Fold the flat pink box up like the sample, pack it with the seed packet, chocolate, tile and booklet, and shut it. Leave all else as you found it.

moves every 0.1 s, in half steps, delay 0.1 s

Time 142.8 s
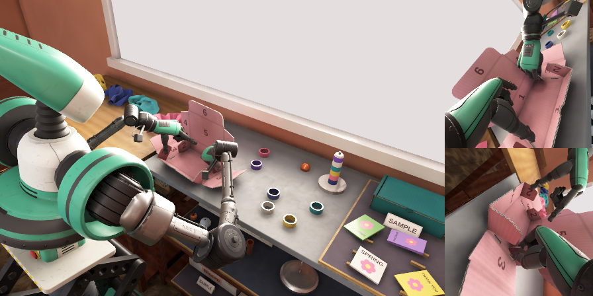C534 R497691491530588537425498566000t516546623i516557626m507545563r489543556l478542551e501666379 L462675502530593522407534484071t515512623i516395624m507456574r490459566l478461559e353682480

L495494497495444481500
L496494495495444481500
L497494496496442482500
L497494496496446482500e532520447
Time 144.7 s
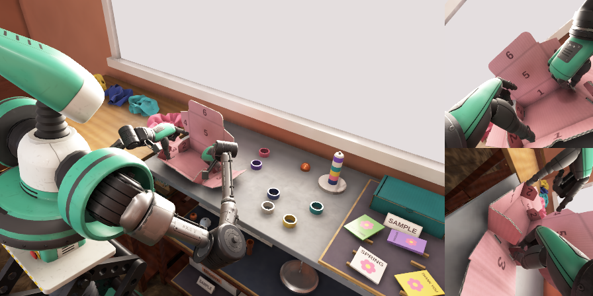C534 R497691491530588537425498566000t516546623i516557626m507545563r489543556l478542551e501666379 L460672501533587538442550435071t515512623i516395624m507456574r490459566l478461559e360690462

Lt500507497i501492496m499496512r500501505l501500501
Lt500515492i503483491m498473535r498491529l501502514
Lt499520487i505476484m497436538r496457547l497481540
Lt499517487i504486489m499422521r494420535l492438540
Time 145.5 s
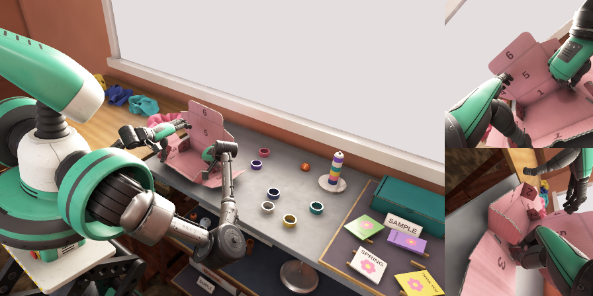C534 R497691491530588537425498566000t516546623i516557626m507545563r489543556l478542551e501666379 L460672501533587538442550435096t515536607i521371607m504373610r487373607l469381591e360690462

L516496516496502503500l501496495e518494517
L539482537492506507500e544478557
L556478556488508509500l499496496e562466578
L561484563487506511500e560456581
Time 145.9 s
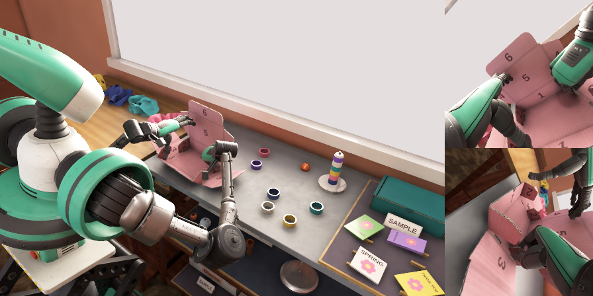C534 R497691491530588537425498566000t516546623i516557626m507545563r489543556l478542551e501666379 L466669507531589533438545435096t515536606i521371607m504370608r488370605l471379588e367687472

L563498564484504512500l499496495e559454571
L565508564482502515500e557446566
L564524563478500520500i500499500e557438566
R506528501 L561538559472500526500e556428563
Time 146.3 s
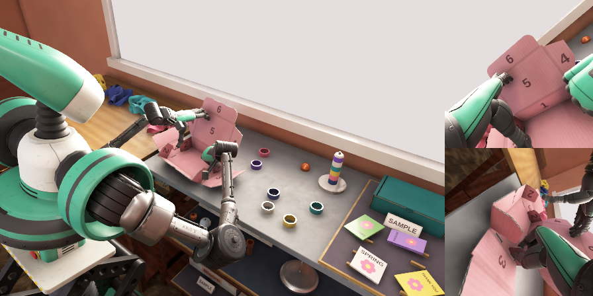C534 R497691491530588537425498566000t516546623i516557626m507545563r489543556l478542551e501666379 L478670519520596521433529432096t515536606i521370607m504370608r488370605l469375583e379675486

L552554551467500530500e555426553
L542566539464500532500e551428540
L528578527465500531500e545446523
L513586514469500526500m499499501e537468503
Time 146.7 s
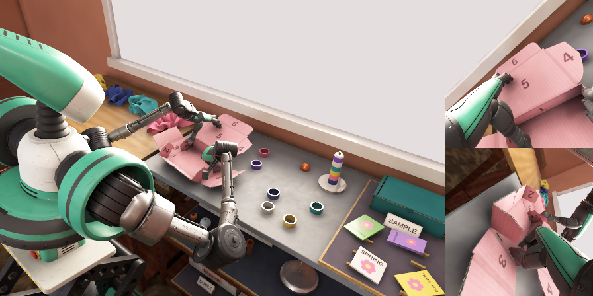C534 R497691491530588537425498566000t516546623i516557626m507545563r489543556l478542551e501666379 L486682527498600498431497428096t515536606i521370607m504370608r488370605l469375583e390661495

L505572503478502520500e526488494
L502538501
L490498492505500496500
L469464474521498482500
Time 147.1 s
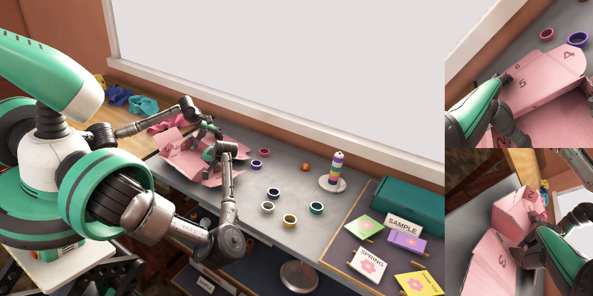C534 R497691491530588537425498566000t516546623i516557626m507545563r489543556l478542551e501666379 L485690526491599491431487429096t515536606i521370607m503367608r488370605l469375583e392661494

L452440455532498472500m501503501e418556496
L435440436537498466500e398564487
L419454423542498462500
L408476410543500460500
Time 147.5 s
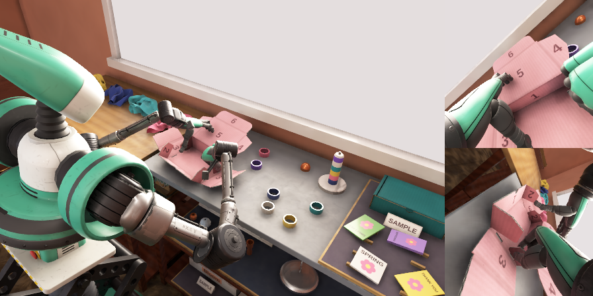C534 R497691491530588537425498566000t516546623i516557626m507545563r489543556l478542551e501666379 L473679514515597516433522429096t515536606i521370607m504370608r488370605l469375583e371673492

L402494400543500460500
L429502422530500471500
L467502461514500487500m500499500
hold
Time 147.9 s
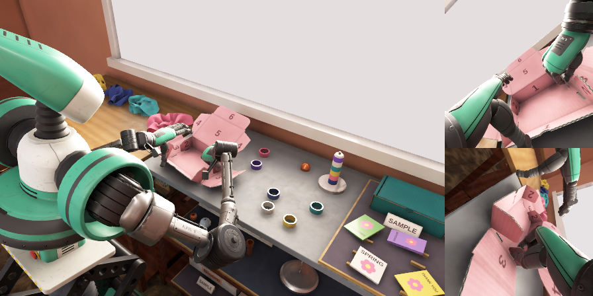C534 R497691491530588537425498566000t516545623i516557626m507545563r489543556l478542551e501666379 L459677499535586536440550438096t515537606i521370607m504370608r488370605l469375583e350679485

hold
hold
hold
hold
L501498503
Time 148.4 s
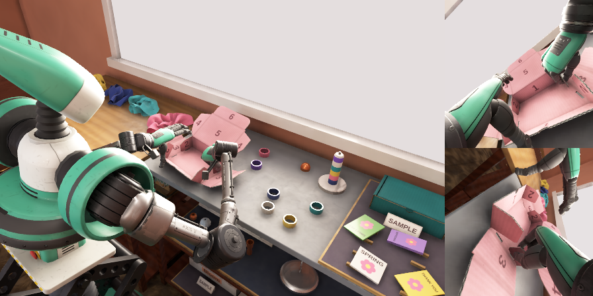C534 R497691491530588537425498566000t516545623i516557626m507545563r489543556l478542551e501666379 L459677499535587536440550438096t515537606i521370607m504369608r488370605l469375583e350679485

hold
hold
hold
L504518509500504500500e486492508
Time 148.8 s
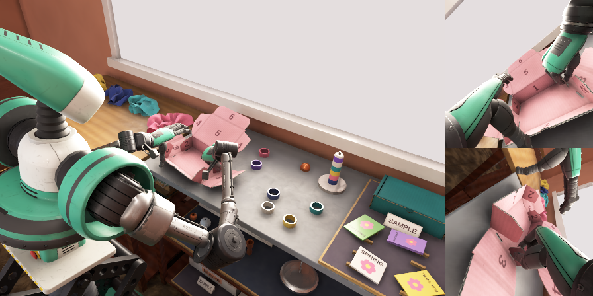C534 R497691491530588537425498566000t516545623i516557626m507545563r489543556l478542551e501666379 L459677499535587536440550438096t515537606i521370607m504369608r488370605l469375583e350679485

L506532517500508500500
L506540522500510500500
L507536520500510500500
L511524517
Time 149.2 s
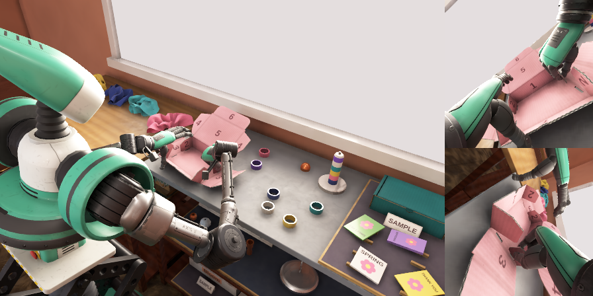C534 R497691491530588537425498566000t516545623i516557626m507545563r489543556l478542551e501666379 L460684503537586534436550442096t515537606i521370607m504369608r488370605l469375583e345677486

L514510517
L517502514
L517502514
L516498516
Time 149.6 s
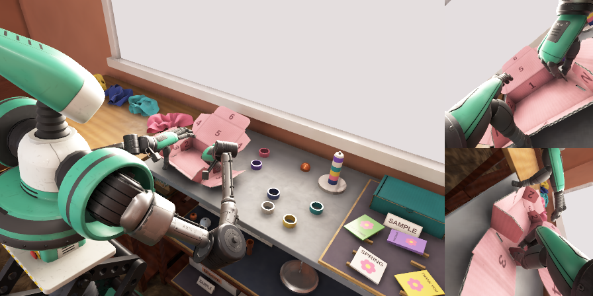C534 R497691491530588537425498566000t516545623i516557626m507545563r489543556l478542551e501666379 L462684505537587534436550442096t514537606i521370607m504369608r488370605l469375583e347677487

L516494516
L516494516
L517496514t501499500
L516496516
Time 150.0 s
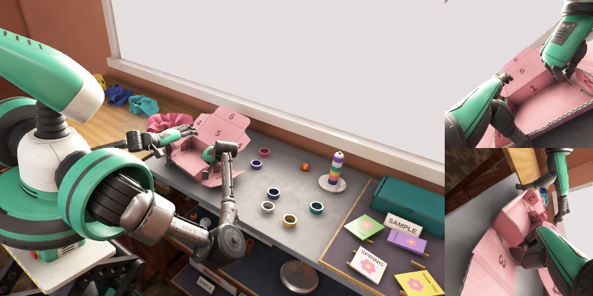C534 R497691491530588537425498566000t516545623i516557626m507545563r489543556l478542551e501666379 L465682507537587534435550442096t514537606i521370607m504369608r488370605l469375583e350677488

L516496516498500499500
L515500515495500504500
L514504512492500510500
L516514513484500516500
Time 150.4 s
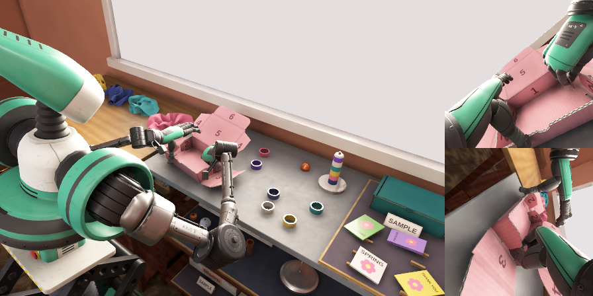C534 R497691491530588537425498566000t516545623i516557626m507545563r489543556l478542551e501666379 L467682509534589531434546441096t515537605i521370607m504369608r488370605l469375583e353676490

L517520514477500524500
L517524514476500528500
L515524510477500524500
L510518508485500515500
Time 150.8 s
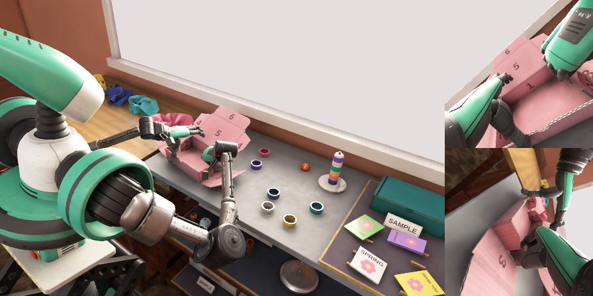C534 R497691491531588537425498566000t516545623i516557626m507545563r489543556l478542551e501666379 L469685511518597516428524435096t515537605i521370607m504369608r488370605l469375583e362674492

Lt501498502
Lt502498502
hold
L503508502499500502500
L502516501493500508500
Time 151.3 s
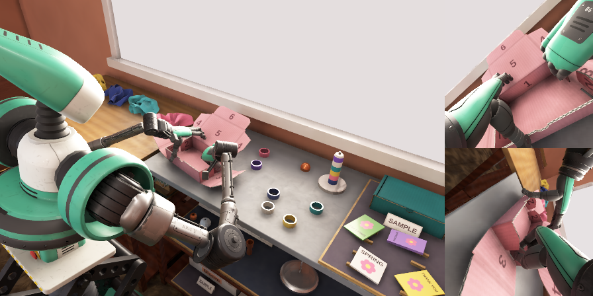C534 R497691491531588537425498566000t516545623i516557626m507545563r489543556l478542551e501666379 L469686511515598513427520435096t515536606i521370607m504369608r488370605l469375583e364673493

L503522499487500516500e517492507
L502524501487500516500
L503526502488500514500m500502501
L503528502489500512500m500505503
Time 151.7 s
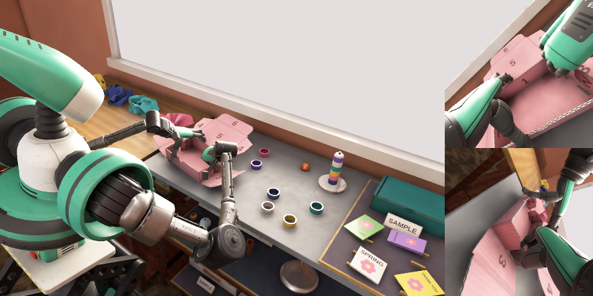C534 R497691491531588537425499566000t515545623i516557626m507545563r489543556l478542551e501666379 L468687510508599507426511434096t515536606i521369607m504365605r488370605l469375583e367672494

L503530502488500514500
L503532504i500503501m501507504
Li501504502m501508505
Li501504503m501509506r500501501
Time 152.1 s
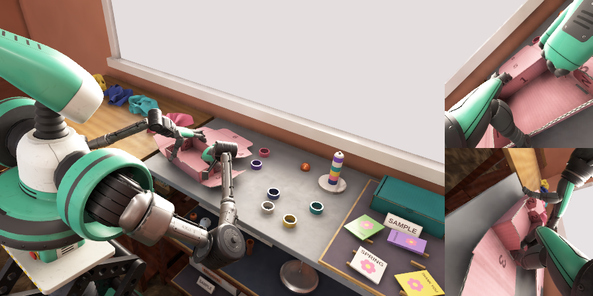C534 R497691491531588537425499566000t515545623i516557626m507545563r489543556l478542551e501666379 L468688510506600505426508433096t515537606i521368605m503365604r488368604l469375583e367672494

Li501504504m501510507r499501501
R506526501t502519492i504478491 Li501505504
R504518497495506502500t500506498i501492498 Li501505504m501511508
R502506497495512502500t500499500i500501500 Li501506504m501512508
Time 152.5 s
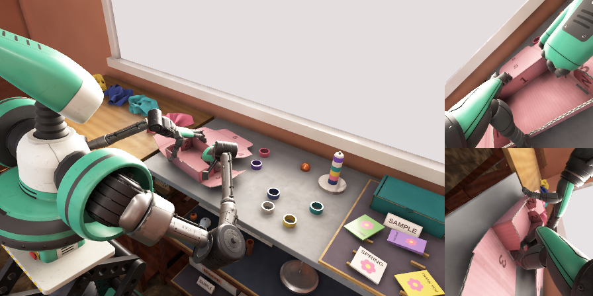C534 R497691491531588537425499566000t515545623i516557626m507545563r489543556l478542551e501666379 L468688510506600505426508434096t515537606i521368605m503366605r487369604l469375583e367672494

R500496496495516502500 L502530501m501512508
R499484497496516503500t502498499i500501499 Li501506504m502513507r500501501
R500468500495510504500t501498500i500502500 Li501506505m502514508
R503450502491504509500t500493500i499505499m500500502r500499501l500499501 Lm502515508
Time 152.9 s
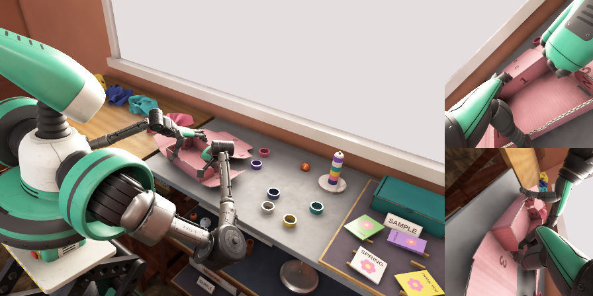C534 R497689490533589531433499574000t515542623i516559626m507545563r489543556l478542551e501666379 L469688511506600505426508433096t515537606i521368605m504366606r487368604l469375583e368672494

R506422501483500518500t500485501i499510500m500501504r500499502l501497503 Li501507505m501516508r500502502
R514404492476500528500t500494501i500501500m500499505r500498506l500499504 Li501508506m501517509
R531420460476498535500t500497501m500498507r500499504l501498504
R551456425480498537500i500495500r500499506l501499505 Li500508506m501518509r500502501
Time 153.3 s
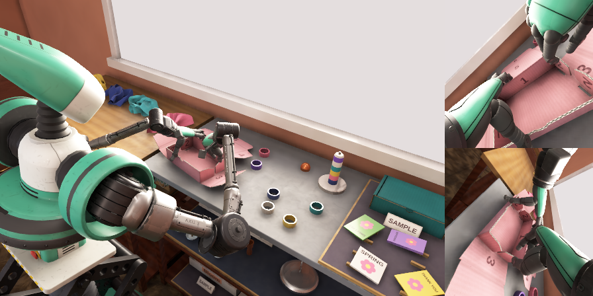C534 R498673488520596519433499574008t515532624i515565626m507545567r490541560l478540554e505659386 L469688511506600505426508433096t516537606i521369606m504366606r488369604l469375583e368672494

R564488401484498537500m500501503r500499505l501499504 Lt500498501i500508506m501518509
R568506398489498533500m500500502l501500503 Li500509506m501519509r499502501
R570532406494498527500m500500502
R567554421503498520500r500500501l500500501 Lm502520508
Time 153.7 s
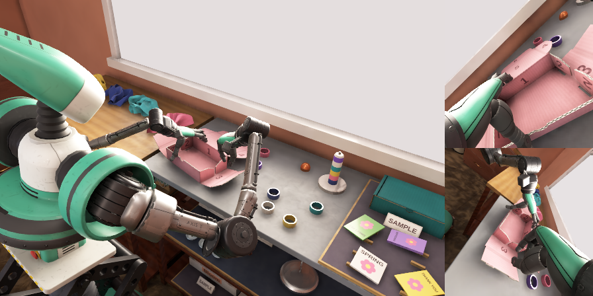C534 R510670468496599511433489574005t515533624i515561626m507544572r490540565l479539558e507657373 L469688511506600505426508433096t515537606i521369607m504367607r487370605l469375583e368672494

R546574450514500519500m499500502
R521582479522500522500 Lm502520508
R506586497525500525500m500500501 Lt500497502
R503578504524500523500 Lm502520508
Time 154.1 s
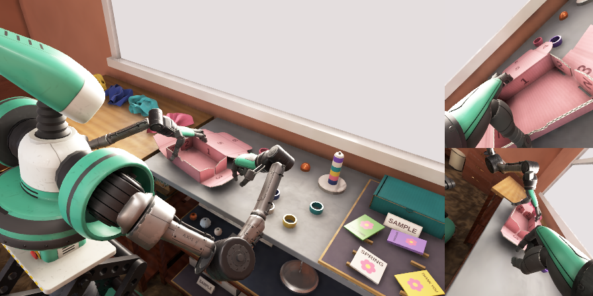C534 R516684459481596522436471571004t515533625i515561626m506544574r490540566l478539559e502664364 L469687511507600506426509433096t515537605i521371607m504369607r487370605l469375583e368672494

R492552514515500515500 Lr500500499
R481520526
R476500530 Lt501497503i501507504r500499499
R475494532
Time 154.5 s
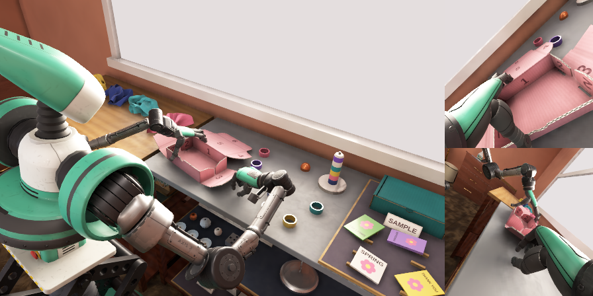C534 R514692462472591531439459567004t515533625i515561626m507543574r490540566l478539559e499668366 L469687511507600506426509433096t515537606i521371608m504369608r487370604l469375583e368672494

R473500533495500497500
R472504535492500493500 L496532495489500512500
R473506533490500492500 Li501505504
R476504530492500493500t500498500i500502500m499500501
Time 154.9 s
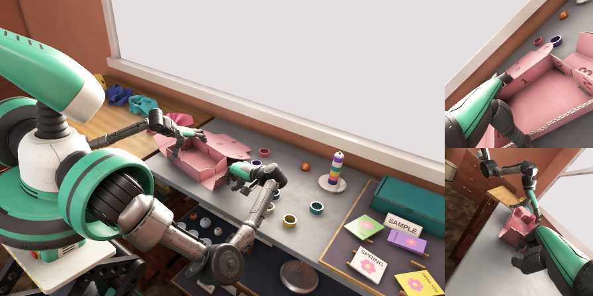C534 R508692468475593528438463569004t515533625i515561626m507543574r490540566l478539559e499669369 L469687511507600505426508433096t515536607i521372607m504370608r487370604l469375583e368672494

R482500524497500498500t500497500
R489494517503500504500t500498500 Lm501519509
R490484513510500510500t500496500i499504500m500501501 Li500505503
R490476515515500515500t500498500i499503500 Lt501498501
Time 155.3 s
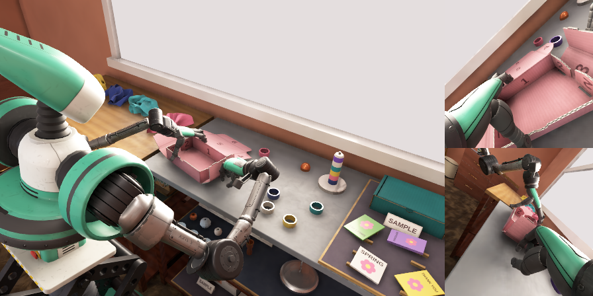C534 R505691472475593528438462569007t515531625i516562626m506543575r490540566l478539559e498670371 L469687511507600505426508433096t515536607i521371608m504370608r487370604l469375583e368672494

R488470518520500518500t500494500i499507500m500501500 Li500504503
R487470520522500519500t500499500i499504500m500500499
R484470521520500518500t500494500i500510500m500499499
R483470523518500517500t500499500i499507500 Li500504503
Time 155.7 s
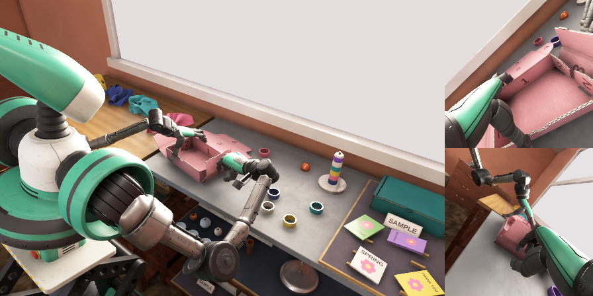C534 R502684475464584541444445562012t515527625i515564625m506544575r490540566l478539559e495673373 L469687511507600505426509433096t515537606i521371607m504369608r487370604l469375583e368672494

R477474529513500514500t500494500i500514500e490506513
R473482536509500509500t500498500i499509501
R466496541t500493500i500513500
R464514544500500500500t501497500i500507500 Li500503503
